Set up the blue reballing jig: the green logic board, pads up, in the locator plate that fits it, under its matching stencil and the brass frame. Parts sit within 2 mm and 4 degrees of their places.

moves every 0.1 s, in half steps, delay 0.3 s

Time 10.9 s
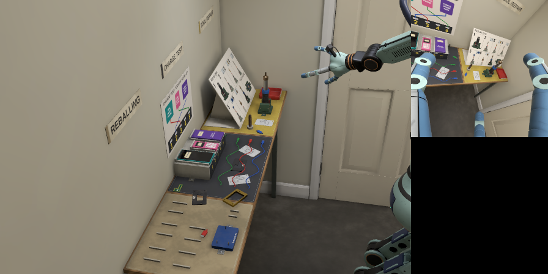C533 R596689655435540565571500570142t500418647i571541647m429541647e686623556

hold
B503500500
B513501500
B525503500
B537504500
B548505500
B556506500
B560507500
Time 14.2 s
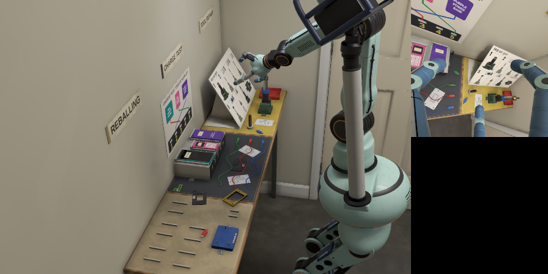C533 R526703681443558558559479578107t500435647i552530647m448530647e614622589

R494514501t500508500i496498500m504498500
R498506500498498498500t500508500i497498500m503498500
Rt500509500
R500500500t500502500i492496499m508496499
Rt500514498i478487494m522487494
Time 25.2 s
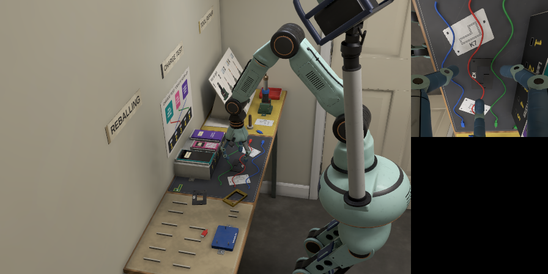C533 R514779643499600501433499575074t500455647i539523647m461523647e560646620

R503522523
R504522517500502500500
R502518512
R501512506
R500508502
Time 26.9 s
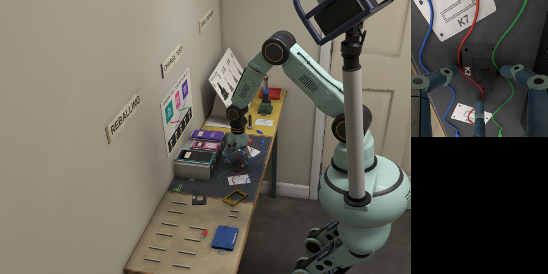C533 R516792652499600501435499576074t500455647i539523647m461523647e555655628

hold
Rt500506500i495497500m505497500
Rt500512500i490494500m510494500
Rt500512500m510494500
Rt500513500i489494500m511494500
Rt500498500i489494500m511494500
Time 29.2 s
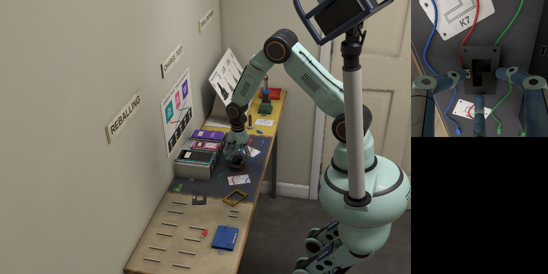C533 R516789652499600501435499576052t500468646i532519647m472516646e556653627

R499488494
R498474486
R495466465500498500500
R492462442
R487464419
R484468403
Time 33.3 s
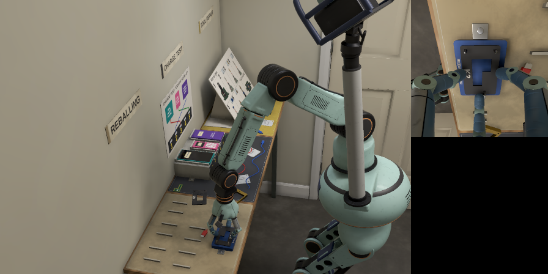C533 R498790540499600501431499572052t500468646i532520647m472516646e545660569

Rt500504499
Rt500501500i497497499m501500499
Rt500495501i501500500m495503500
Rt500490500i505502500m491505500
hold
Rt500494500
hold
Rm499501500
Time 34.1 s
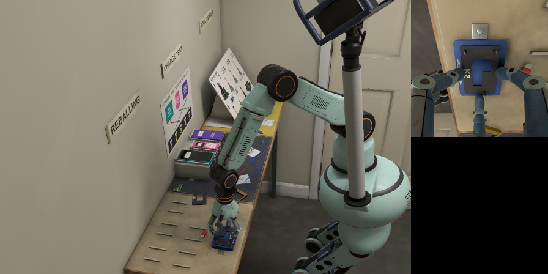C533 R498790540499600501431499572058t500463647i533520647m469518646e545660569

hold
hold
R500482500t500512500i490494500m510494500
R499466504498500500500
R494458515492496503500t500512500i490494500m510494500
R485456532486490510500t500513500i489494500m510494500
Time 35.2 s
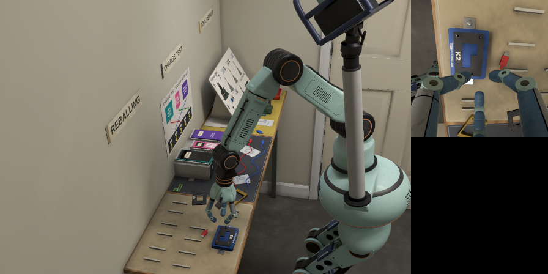C533 R493779549485598488425496566034t500476647i522513647m478513646e551651578

R456498581515482535500t500501500i499500500m500500501
R451500586521480521500t500498501i502501501
R452504582523480507500
R458504569519484495500
R466504552514488488500
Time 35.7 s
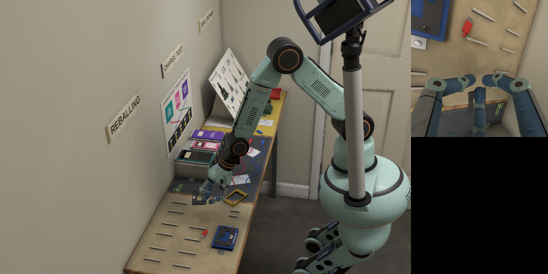C533 R481776572450586487422462549016t500483645i513508644m486508645e554646590

R472504542512490488500
R471504544510488485500
R459508559509484477500
R447512571511480465500
R441520574514478460500
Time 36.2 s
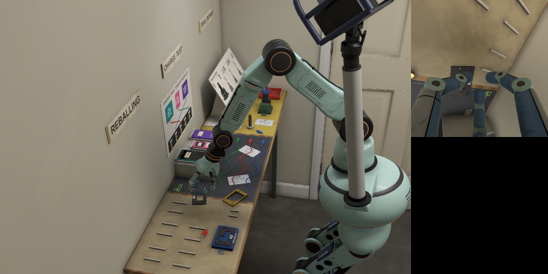C533 R471777587457590494413461532025t500479647i518510646m482510647e549650596

R437524572516478462500
R447528557514484474500
R456528542510490483500
R468522524505496493500
R480518511502498498500
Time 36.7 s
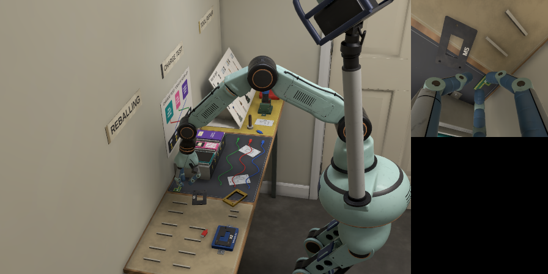C533 R457782606489599499401489511025t500479647i518510646m482510647e537667602

R491510505
hold
hold
R492504499
R488510500
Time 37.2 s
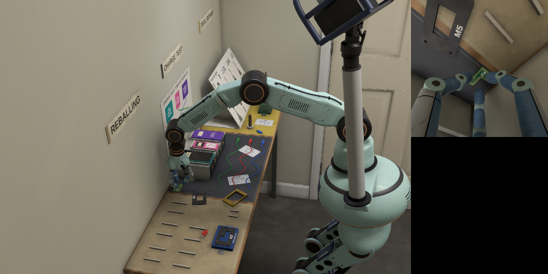C533 R451787611494600502400494507025t500479647i518510646m482510647e530681604

R488516500
R492516501
R494518501500498502500
R498522500
R500518500
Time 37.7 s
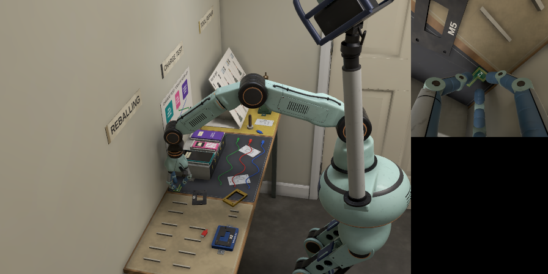C533 R449790611494600502400494507025t500479647i518510646m482510647e529684604

R500512500
R500506500
hold
hold
Rt500505500i496498500m505497500
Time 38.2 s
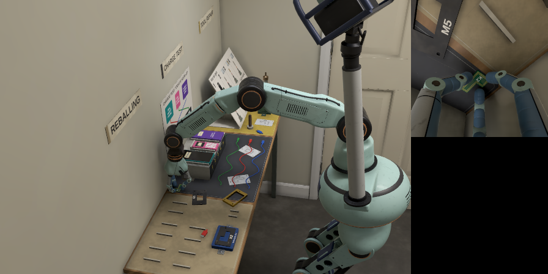C533 R449794611493600502400493506025t500479647i518510646m482510647e528687604

hold
Rt500505500i496498500m505497500
Rt500505500i496498500m505497500
Rt500505500i500501500m501500499
Rt500506500
Rt500506500
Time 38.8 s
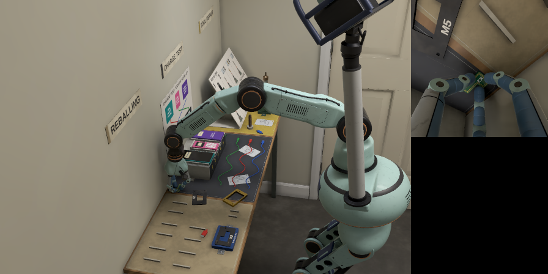C533 R449794611493600502400493506017t500484647i515508647m486508647e528687604

Rt500501499i497498499m503499499
Rt500503497i493496497m506496497
Rt500503497i493495497m506496497
Rt500502499i496497498m503498499
hold
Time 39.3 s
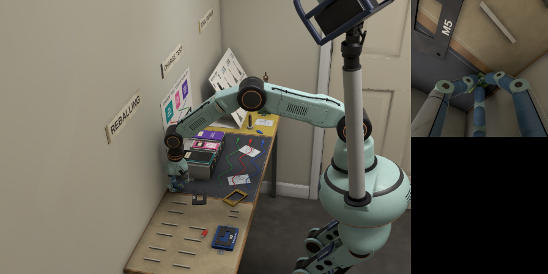C533 R449794611493600502400493506013t500489647i515509647m488507646e528687604

hold
Rt500502501i499500502m501500502
hold
Rt500503501m502499501
Rt500498501i497498501m503498501
R500498500t500498500i496498500m504498500
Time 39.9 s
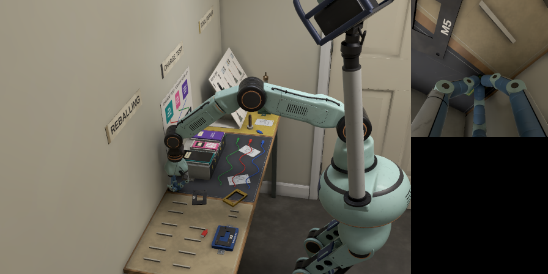C533 R449794611493600502400493506003t500492646i510505645m492505646e528687604

R500494500i496498500m504498500
R502490500t500503499i498499499m503499499
R504484499t500507497i494497496m506497496
R504488499
Rm506496496
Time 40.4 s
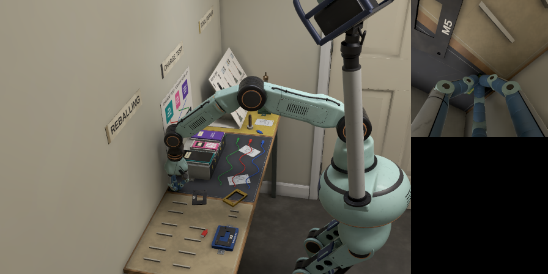C533 R449793611493600502400493506001t500490647i507504647m494503648e528687604

R500500500t500505498
R500500500t500504499i496498498m505497498
Rm505497497
Rm505497497
Rt500504498
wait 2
R500500500498502502500t500502498i498498498m503498497
R500500502496502501500t500494499i504502499m496502499
R498500502492504503500t500487500i511506500m488506500
R498500502487506504500t500485500i512507500m487507500
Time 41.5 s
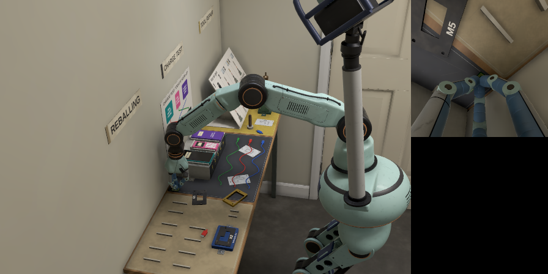C533 R450791611493600502400493506000t500493647i507504647m494504647e529684604

R498498502487508506500i510506501
R499498504485510506500t500495500
R497500504485510506500
R497500504487508504500
R500500502492504503500
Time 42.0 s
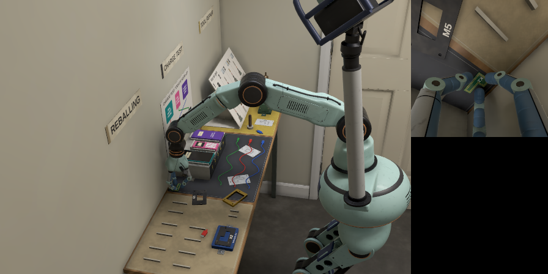C533 R449791611490599494401490512026t500478646i518510646m482510646e529683607

hold
R498500500
R498500500
hold
hold
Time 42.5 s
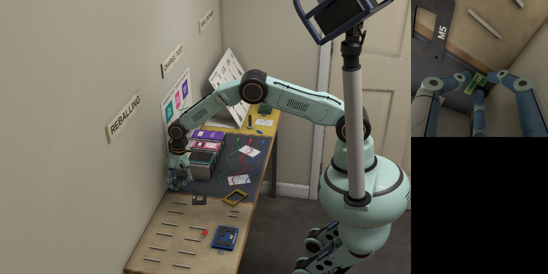C533 R449791612486598486402488518030t500477646i520511647m480511646e530683610

R500508500
R498516500498500500500
R498516502
R498510502
R500504498
R505502497
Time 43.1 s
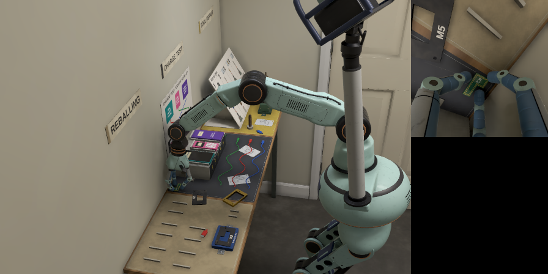C533 R448792611486598485402489518030t500477646i520511647m480511646e530684610

R507502493502500498500
R510500489505498497500
R512502486509494495500
R512502486511492492500
R512502486511492492500t500499501
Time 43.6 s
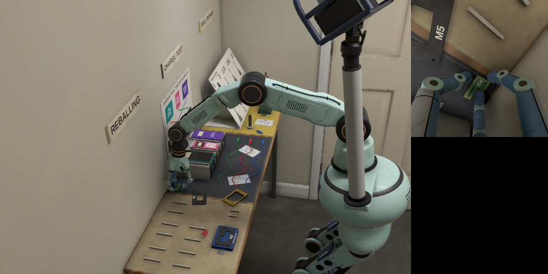C533 R449794611486598485402489518030t500477646i520511647m480511646e529685610

R510502487511492492500
R510502489511492492500
R505500493509492491500
R495498503507494493500t500498501
R486498512507496495500t500499500
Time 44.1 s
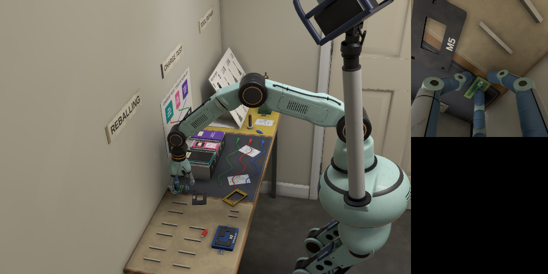C533 R452794607494600494401494511029t500478646i520511647m480511646e529684605

R488498510
Rt500501499
hold
hold
R500502500500494500500t500504500i496498500m504498500
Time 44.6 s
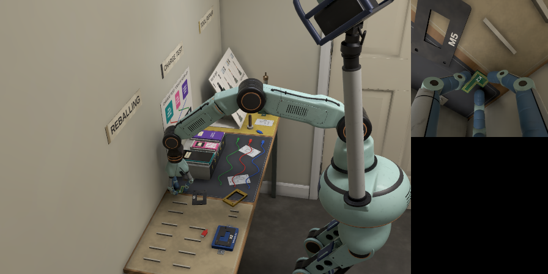C533 R451794608499600500400499506030t500476647i520512647m480511646e527688603

R502504498500490500500
Rt500504500i496497500
R502500500500498500500t500504500i496497500m504498500
Rt500504500i496497500m504498500
Rt500504500i495498500m504498500
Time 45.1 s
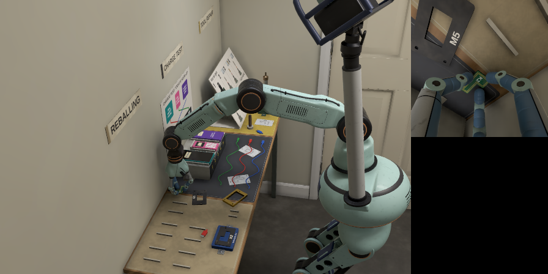C533 R451794608499600500400499501023t500480646i517510647m483510646e527688603

Rt500504500i495497500m500501500
R500502500t500504500i496498499m500500499
Rt500500499m502499499
Rt500503498i493496496m507496497
Rt500504498i492496496m508496497
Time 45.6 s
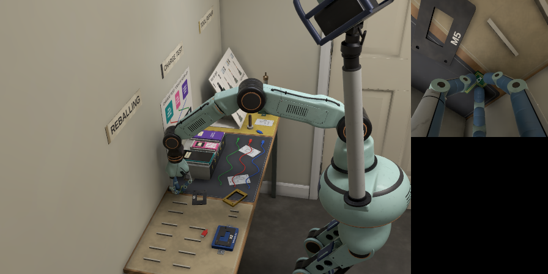C533 R451794608499600500400499501016t500486647i514508648m485509647e527688603

hold
hold
R500498500
R500492500
R500482500t500502499i493497497m507498498
R502474498m506498498
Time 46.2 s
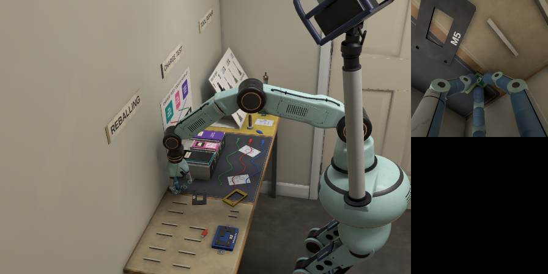C533 R451794608499600500400499501015t500486646i514508647m485507647e527688603

R518468486
R534462473
R549460453500504500500i494498497
R554464433500506500500i493498497m506498497
R553470425500506500500m507498497
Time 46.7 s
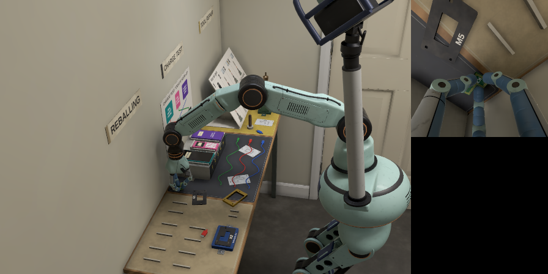C533 R453789607499600500400499501014t500487646i514506647m485507647e529683603

R552476421500506498500i492497496m507497496
R552480417498506498500t500503499
R548484416498506498500m507497497
R549488414500508500500t500502499i493498497m506498498
R549490412500508500500
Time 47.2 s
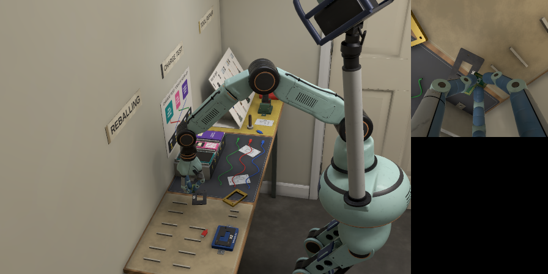C533 R467780589499600501400498506014t500487646i514506647m485507647e537665594

R545494414498508498500
R543498413498508498500
R545502412498508498500
R545504412500508500500
R543510415500506500500
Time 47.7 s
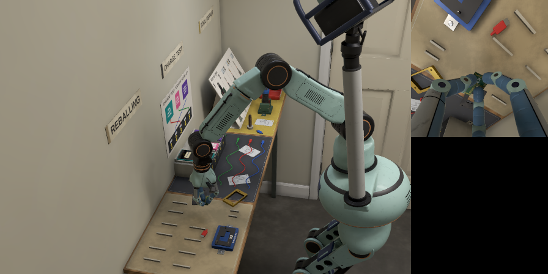C533 R480777566499600500401499513014t500487646i514506647m485507647e544657584

R540516419498506500500
R532524432498506500500
R523528451498504500500
R512526471
R504522488500502500500
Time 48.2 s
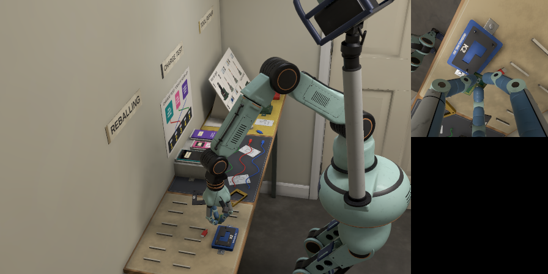C533 R492779542499600500402499520014t500487646i514506647m485507647e548656572

R501522496
R500522500
R500518500
R500514500
hold
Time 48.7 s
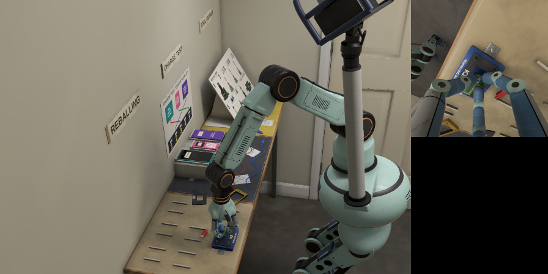C533 R495786534499600500403499522014t500487646i514506647m485507647e546660566

hold
hold
R500500498500504500500
R501502496502508500500
R500502498504506501500
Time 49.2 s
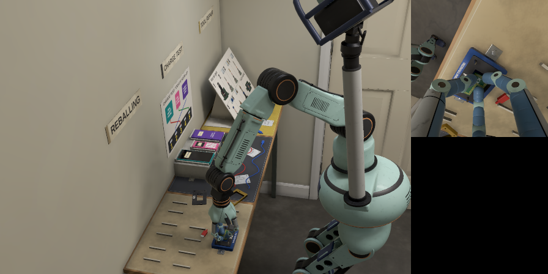C533 R495789534499600500403499522014t500487646i514506647m485507647e545662566

hold
hold
R502502500
hold
R502504498
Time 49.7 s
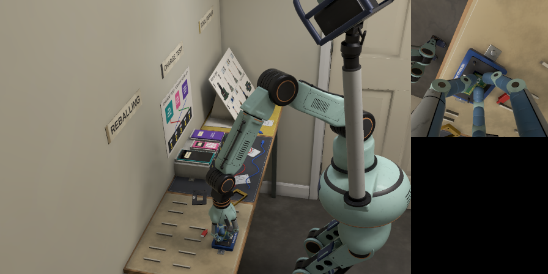C533 R495789534499600502403499526014t500487646i514506647m485507647e545662565

R500506498
R500504500
hold
hold
Ri494498497
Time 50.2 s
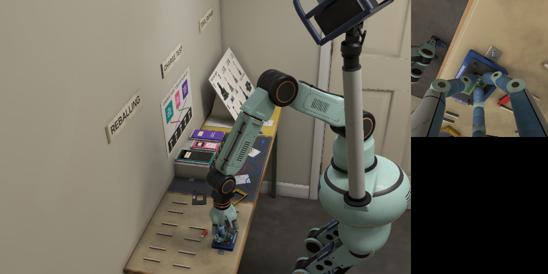C533 R496790534499600502403499526014t500487646i514506647m485507647e545663565

Rt500499500i496500498m504499498
Rt500496500i501502499m500502499
Rt500493500i504504499m498503499
Rt500494501i504504500m497503500
hold
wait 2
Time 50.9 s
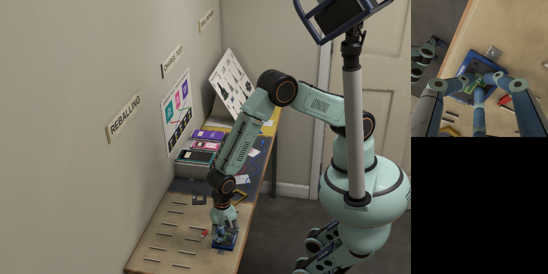C533 R496790534499600502403499526020t500482646i515508646m484509646e545663565

R500484500t500489500i510506500m490506500
R500466502t500479500i518511500m482511500
R504452515498502500500
R511446534496502501500
R519446561492502503500
R528450587489502505500
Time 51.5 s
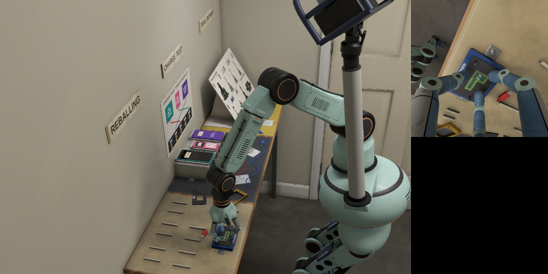C533 R496787534499600502403499526043t500470647i525514647m475514647e546660566

R532460600487502508500
R532470600486500510500
R534476602492502511500
R534480602498502514500
R534482602502502516500
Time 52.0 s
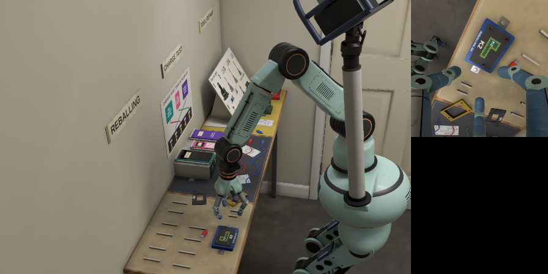C533 R501773552494600493404496528066t500459647i535521646m464521647e556645581

R535486604504502517500
R535488604508502515500
R534490604510504514500
R533492606512504514500
R534494604514502512500
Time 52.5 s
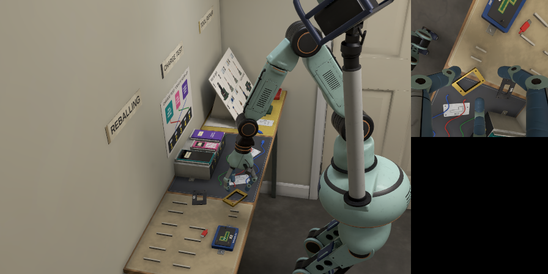C533 R510768580480597490406483529067t500459647i535521646m464521647e571634596

R533496606515502508500
R533496608516504504500
R533498610516504502500
R533500610516502500500
R532500612515502496500
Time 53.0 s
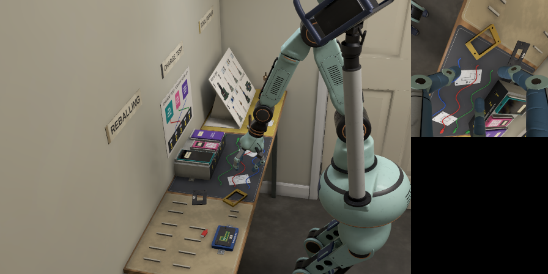C533 R519765608468595501410469529067t500459647i535521646m464521647e581630603

R534500616513504494500
R534502616511504492500
R534504614512502490500
R536504616508502487500
R534504614506504487500
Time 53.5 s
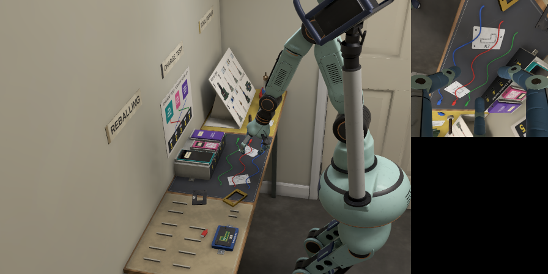C533 R528765637469594515410466527067t500459647i535521646m464521647e584629609

R534508612504504484500
R534510612502502484500
R532510612498502484500
R531510610496504483500
R531514610494504483500
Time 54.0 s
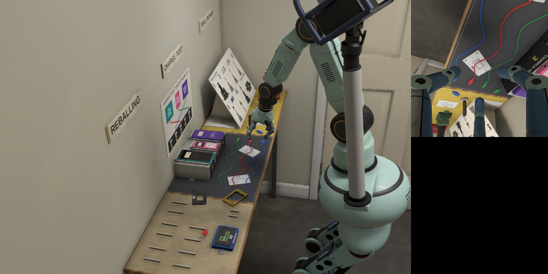C533 R538766667480596522407475528067t500459647i535521646m464521647e582633619

R529516607492504483500
R531518608492502485500
R531520608490502488500
R529524605487502492500
R529530605486502496500
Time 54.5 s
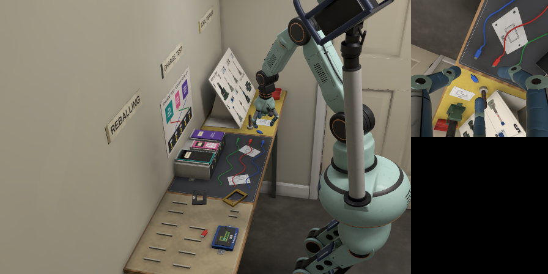C533 R547769696495598517405490531067t500459647i535521646m464521647e579642637

R530536599488502498500
R529542593488502498500
R522546574492502501500
R513544550496502501500
R508536527
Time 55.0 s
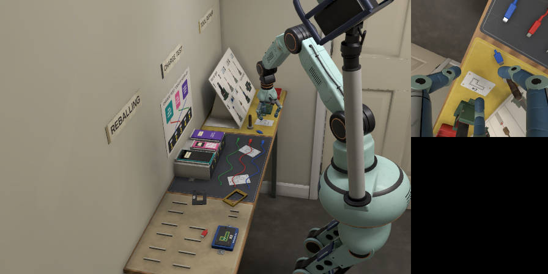C533 R556777724502600504405501533067t500459647i535521646m464521647e579660658

R503526510
R502512502
R500504500
R500500500
hold
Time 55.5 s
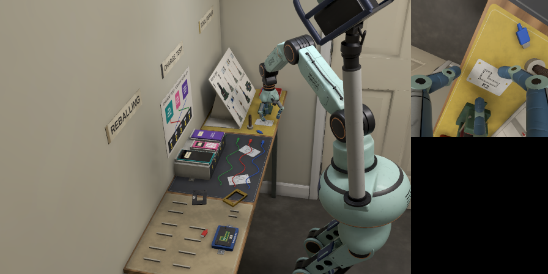C533 R560787737502600499406502534067t500459647i535521646m464521647e581675669

R500502500
R499512504500498500500
R497524508
R497526506
R500524502
R500518500
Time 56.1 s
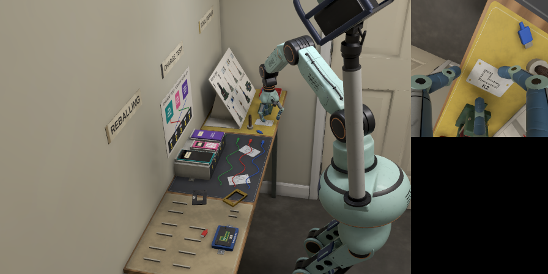C533 R560789737502600499406502533067t500459647i535521646m464521647e581676670

R500512500
R500508500
hold
hold
R502502498t500507500i495497500m505497500
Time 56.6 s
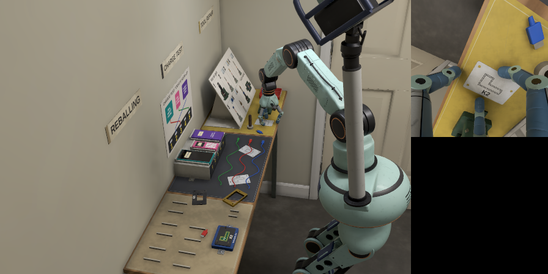C533 R559794738502600499406502533066t500459647i535521646m464521647e580680672

Rt500513500i490494500m510494500
Rt500513500i490494500
Rt500513500i490494500m510493500
Rt500513499i500501499m500500499
Rt500513500i500501499
Rt500503499i495498498m505498498
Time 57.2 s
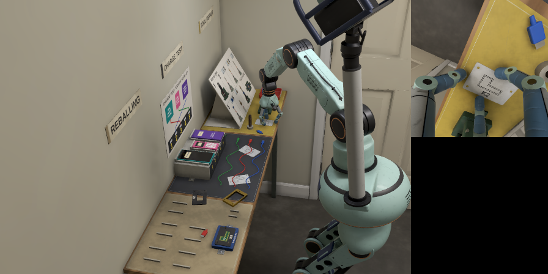C533 R559794738502600500406502533053t500470647i531517647m468519647e580679672

Rt500500498i490495498m510494498
hold
hold
hold
R502498498
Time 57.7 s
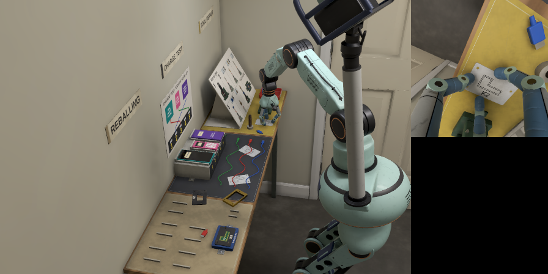C533 R560794738502600500406502533044t500482646i531516647m467519647e580680672

R502494498
R500486500
R500480500
R500480500
R500482500
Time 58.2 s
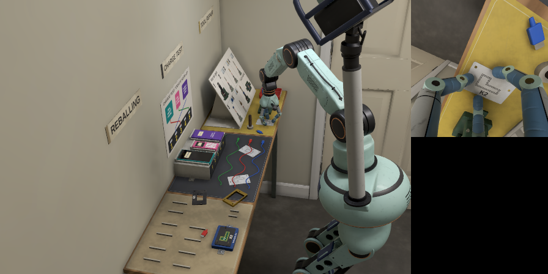C533 R560794737502600499406502533043t500482645i530514647m467515647e580679672

R500490500
hold
hold
R505486497
R508472487500502500500
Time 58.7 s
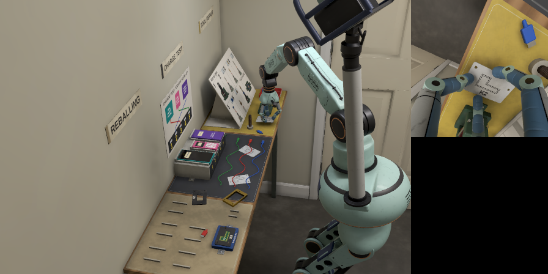C533 R560789737502600499406502533043t500482645i531514647m468515647e581676670

R505460468500506500500
R500454447500510500500
R493454424500516500500
R485458407500520500500
R478462398500520500500
